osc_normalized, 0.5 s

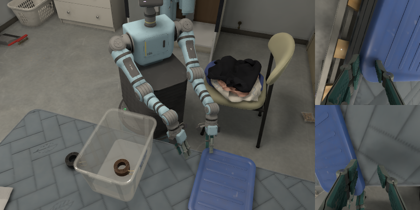R 609 -105 103, 37 17 -91, -83 -39 -41, 42. L 614 75 29, 45 -21 -87, 79 -35 50, 32. Camera 1195 -553 1216, -62 31 -72, 45 89 0

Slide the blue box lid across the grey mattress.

[0.000, -0.001, 0.000, 0.000, 0.000, 0.000, 0.30, -0.129, 0.052, 0.018, 0.007, -0.001, -0.166, 0.93]
